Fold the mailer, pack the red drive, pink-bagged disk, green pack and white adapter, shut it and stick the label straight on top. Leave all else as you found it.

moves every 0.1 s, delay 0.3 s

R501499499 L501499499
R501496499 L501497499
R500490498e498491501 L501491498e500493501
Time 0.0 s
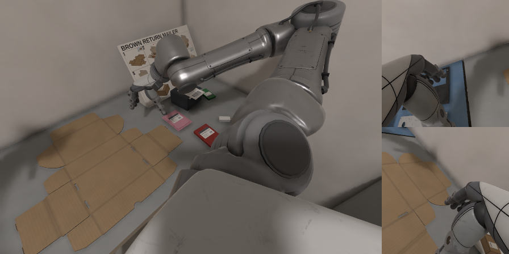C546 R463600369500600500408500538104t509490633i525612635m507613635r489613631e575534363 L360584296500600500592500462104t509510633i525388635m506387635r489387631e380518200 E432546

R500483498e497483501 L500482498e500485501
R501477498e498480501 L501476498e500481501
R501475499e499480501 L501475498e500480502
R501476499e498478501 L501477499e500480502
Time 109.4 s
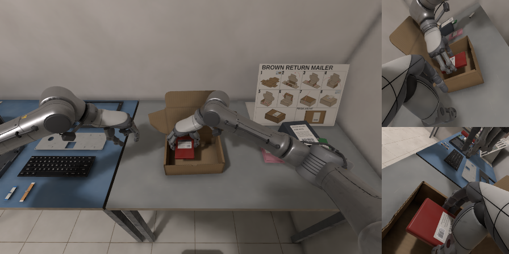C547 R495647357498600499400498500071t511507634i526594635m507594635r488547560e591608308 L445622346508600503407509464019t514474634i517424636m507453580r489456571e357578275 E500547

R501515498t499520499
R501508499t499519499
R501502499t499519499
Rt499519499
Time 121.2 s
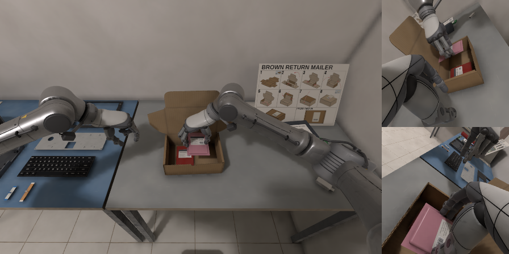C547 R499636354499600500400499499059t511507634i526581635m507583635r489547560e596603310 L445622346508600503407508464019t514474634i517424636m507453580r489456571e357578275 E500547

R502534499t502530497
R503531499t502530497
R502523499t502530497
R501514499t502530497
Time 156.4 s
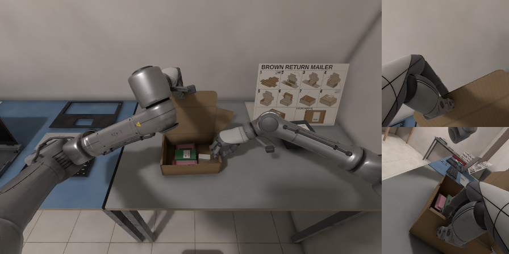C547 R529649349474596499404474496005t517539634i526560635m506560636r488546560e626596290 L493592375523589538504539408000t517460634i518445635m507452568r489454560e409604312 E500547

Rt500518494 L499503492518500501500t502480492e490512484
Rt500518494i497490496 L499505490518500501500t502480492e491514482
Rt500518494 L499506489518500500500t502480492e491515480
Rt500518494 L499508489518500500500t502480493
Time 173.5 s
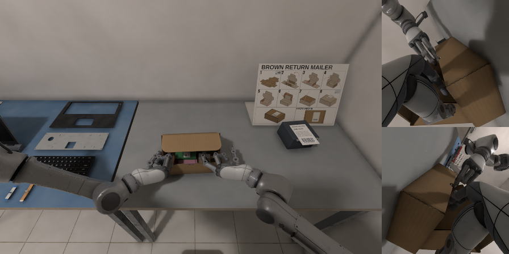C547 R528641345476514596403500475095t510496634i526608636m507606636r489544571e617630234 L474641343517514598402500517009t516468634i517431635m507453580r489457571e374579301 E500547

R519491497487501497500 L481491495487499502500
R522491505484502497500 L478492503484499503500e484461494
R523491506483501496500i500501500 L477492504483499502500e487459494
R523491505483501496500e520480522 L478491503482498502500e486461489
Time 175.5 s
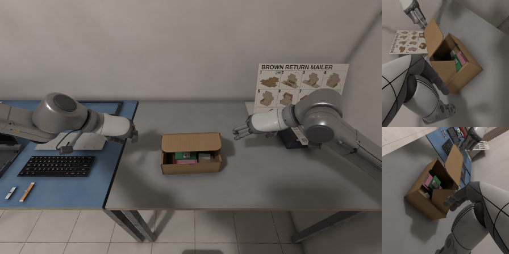C547 R555618350503594535401498514095t510496634i526607636m507606636r489544571e636598273 L445622348494596528401497490009t516468634i517431635m507453580r489457571e369516295 E500547

R484485502496516503500 L499506514484503505500e528503529
R483484502496516503500 L500503509489501504500e519505520
R484484502496516503500 Le509503509
R484484501496516503500 L500499499
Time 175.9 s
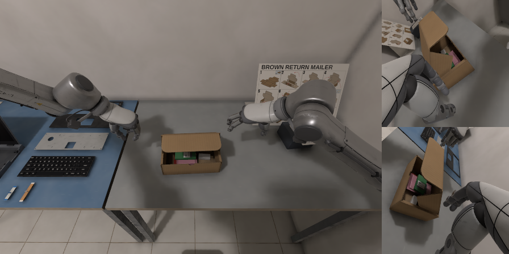C547 R548612351507596527408496539095t510496634i526607636m507606635r489544571e630601280 L444625353488599503401488496009t516468634i517431635m507453580r489457571e382514307 E500547

R484485501496516503500
R480487501496516503500
R475490500496516502500
R468494497496516502500
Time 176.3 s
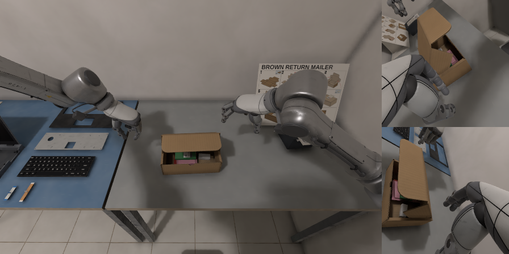C547 R541605352508598518421495561095t510496634i526607636m507606635r489544571e622602290 L444625354486599499401486496009t516468634i517431635m507453580r489457571e384514309 E500547

R463496495496516503500
R460497494496516503500e453509526
R460498493496516503500e456502525
R460498493496516502500e466488527
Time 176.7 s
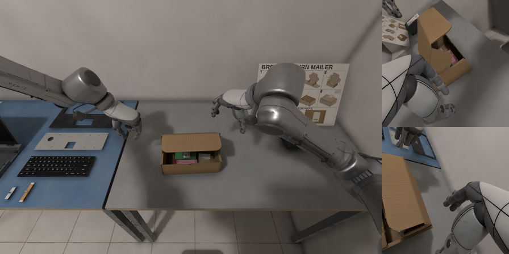C547 R527603351507599510439497579095t510496634i526607636m507606635r489544571e607604302 L444625354486599499401486496009t516468634i517431635m507453580r489457571e384514308 E500547

R461498494496516503500e471479528
R461498494496516503500e471477527
R463498494496516503500e470476524
R475498496497510502500e480484515
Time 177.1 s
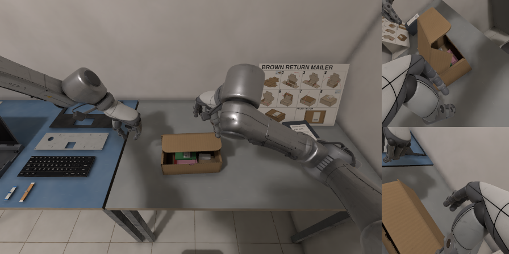C547 R509602349504600502460500592095t510496634i526607636m507606635r489544571e591600314 L444625354486599499401486496009t516468634i517431635m507453580r489457571e384514308 E500547

R491498497499503501500e493494505
Re501498501
R503499499500500501500
hold
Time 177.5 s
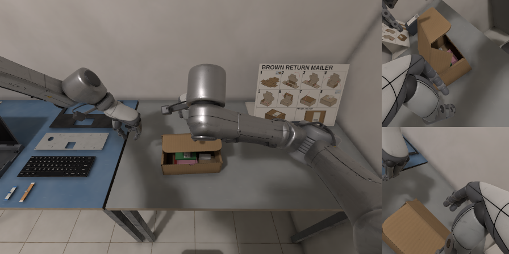C547 R498602347502600497475503597095t510496634i526607636m507606635r489544571e582593321 L444625354486599499401486496009t516468634i517431635m507453580r489457571e385514308 E500547

hold
hold
hold
R502499499
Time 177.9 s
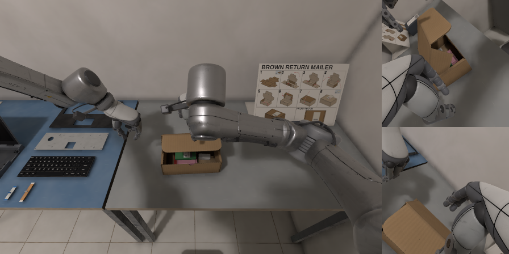C547 R498602347501600497475503597095t510496634i526607636m507606635r489544571e582593321 L444625354486599499401486496009t516468634i517431635m507453580r489457571e384514308 E500547

hold
hold
hold
R501513506e511496499
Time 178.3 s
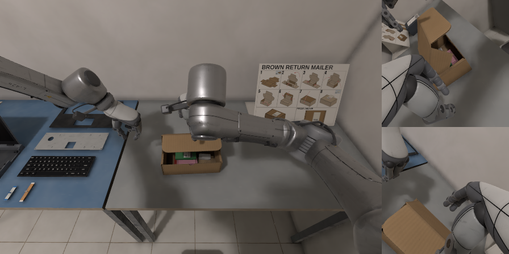C547 R499602347501600497475503597095t510496634i526607636m507606635r489544571e582593321 L444625354486599499401486496009t516468634i517431635m507453580r489457571e384514308 E500547

R501528512e517496497
R502531511499500500500
R501528507497500500500
R500525503494500499500
R500524500492500498500
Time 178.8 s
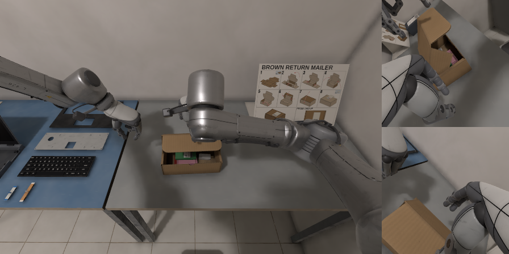C547 R499610351502600497475504597095t510496634i526607636m507606635r489544571e586593320 L444625354486599499401486496009t516468634i517431635m507453580r489457571e384514308 E500547

R501524500491500498500
R501524502493500498500
R501524504500500500500
R501523503508500503500
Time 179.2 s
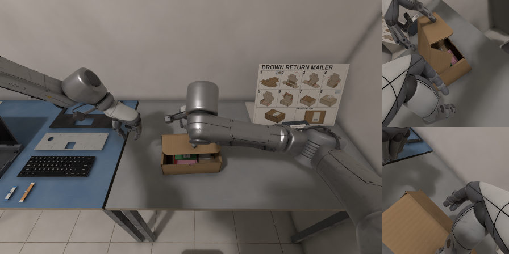C547 R499621352504599486475514596095t510495634i526607636m507606635r489544571e586597318 L444625354486599499401486496009t516468634i517431635m507453580r489457571e384514308 E500547

R502520499514500504500
R503518495517500505500t501504501
R502516492515500504500
R501515490509500503500t501505502e509512487
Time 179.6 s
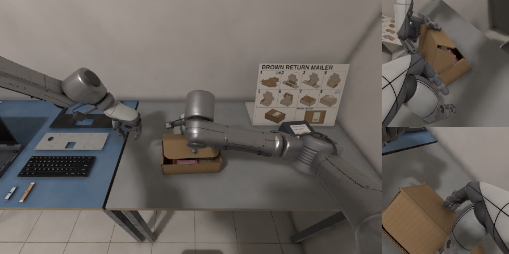C547 R499632354503599489475511596098t509492633i526607636m507606635r489544571e588603313 L444625354486599499401486496009t516468634i517431635m507453580r489457571e384514308 E500547

R501510494497500500500t501505501i499497500
R501506497486499496500t501505501
R500505500483499495500t500506501i500496501
R500508500484500496500t500510502i500493502m500493501r500500498
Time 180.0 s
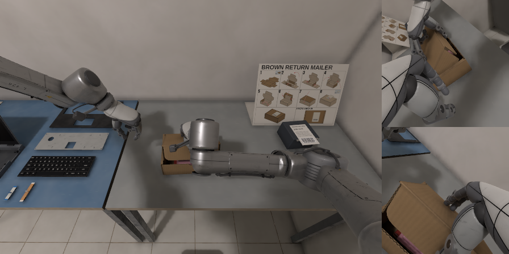C547 R499637352499600506475494597100t509494634i526610635m506609635r489544571e591608309 L444625354486599499401486496009t516468634i517431635m507453580r489457571e384514309 E500547

R501509499488500497500t500513502m501492502r500500497
Rt500512502r500500497
Rt500512502r500500497
Rt500511502i500494502r500500497
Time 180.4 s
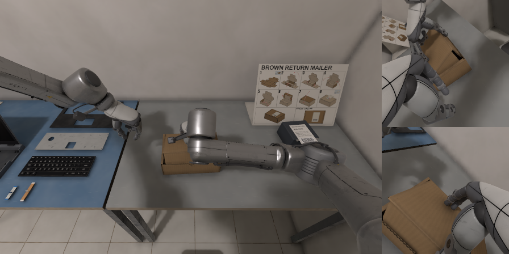C547 R498637352503599490476511596102t509492633i525610635m506611633r489544570e588605313 L444625355486599499401486496009t516468634i517431635m507453580r489457571e384515310 E500547

R501507499493499498500t500514502i500493502r500500497
R501498499t500519502i500490502m501488502r500500497
R505487498494499498500t501521503i500489502r500501498
R523483497500500499500t500520502m500487501
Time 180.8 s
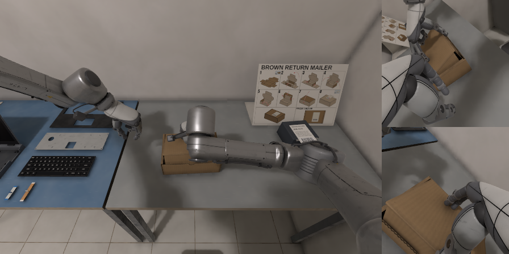C547 R498637352503599490476511596102t509493633i525610635m506611633r489544566e588605313 L444625355486599499401486496009t516468634i517431635m507453580r489457571e384514310 E500547

R543483497506501501500t500519501i499490501m500490501r500501499 L504498498
R554484496510501502500t499513499i499492500m500493500e553492478 L524496494e507504508
R556485495511501502500t499512498i500492499m500492499r500501499 L544494491e514506514
R553486496511502502500t500513497i500491499m500491499 L549494491e520506518
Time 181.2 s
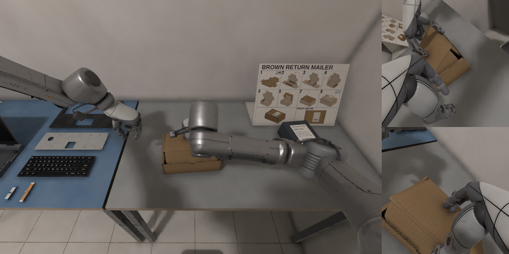C547 R505632350503599490476510597073t512510636i525600637m507599635r489545564e597602309 L444625354486599499401486496009t516468634i517431635m507453580r489457571e385514308 E500547

R533491498507501501500t501518495i500485498m500485498 L531497495e514504512
Rt499496500i501502499m500500501r500499502
Rt499495501i501504500m500501501r500498509 L498500499
R498499499t499494502i501503500m500501501
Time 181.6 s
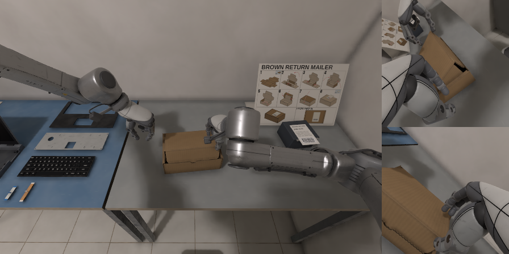C547 R527626350500600507478494597047t515526634i525588636m507588634r489546563e616599298 L460624351485599499401485496009t516468634i517431635m507453580r489457571e390515314 E500547

R509497498502500500500i500494500m500493500 L509499497
R539489497509502502500i500490500m500490500 L539496493
R563484495514503503500t500501500i500489500m500495500 L562494490
R567489494515502503500i500495500m500495500e555480438 L563498490
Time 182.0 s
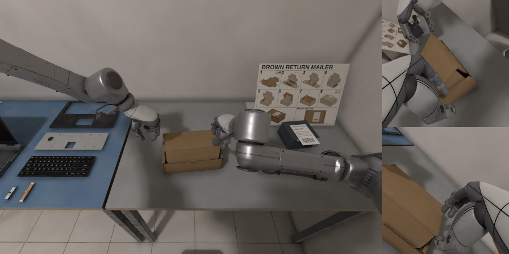C547 R528625350500600507478493597046t514524634i526588635m507585635r489544571e619598297 L462624351486599499401486496009t516468634i517431635m507453580r489457571e392515315 E500547

R559496495514502503500m500499500 L553505492
R553502497513502502500t501512498i499496499m500494499r500500498 L542514495
R551505498512502502500t500501500i500498500m500499500r500499500 L531519498
R552507497512502502500t500498500i500499500r500500501e522484439 L515523499
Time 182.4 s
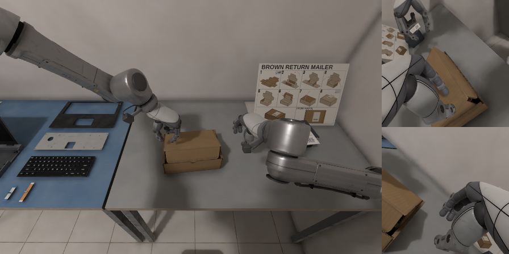C547 R551620350497596527482473595036t514525634i526577635m507577635r489544571e639591272 L484623348485599499401485496009t516468634i517431635m507453580r489457571e411512324 E500547

R553507496513502502500t499494501r500500501e515488440 L503525499
R553507496513502502500e507498442 L499524499i499498501
R553508497513502502500e498513443 L498522499
R553509497513502502500e488530443 L498519500i499497501
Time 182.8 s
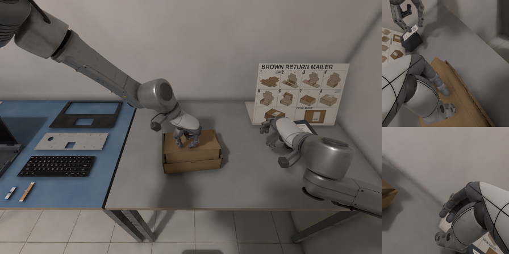C547 R575622349495590544485456589032t515528634i526576635m507575635r489543572e650584245 L496631347486599499401485496008t516468634i517433635m507453580r489457571e420519329 E500547

R554509497513502502500e476545445 L499514500
R554508497513502502500e464557452 L499507499
R555509497513502502500 L498500499i499496501
R555509497513503502500 L497490500
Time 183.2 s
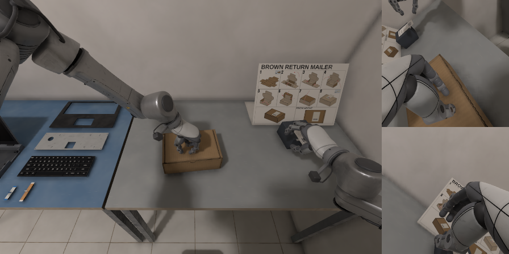C547 R598625349493580560489440579034t514526634i526576635m507576635r489543571e645593220 L496640347486599499401486496009t516468634i516432635m507453580r489457571e420526331 E500547

R548512498511503502500 L492479503i499496501
R526518501506502502500 L478474508i500500499
R506523505 L465476514i500501499
R498525507501501500500 L463482523
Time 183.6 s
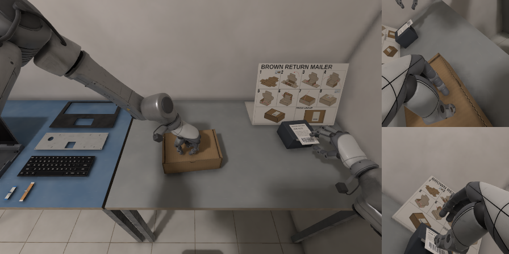C547 R622628349493567574492426567034t514526634i526576635m507576635r489543571e625618209 L496638348486599499401486496010t516468634i516430636m507453580r489457571e419523330 E500547

R497521506 L466489530i500501500
R499512503 L470495536
L476498534
L487499519
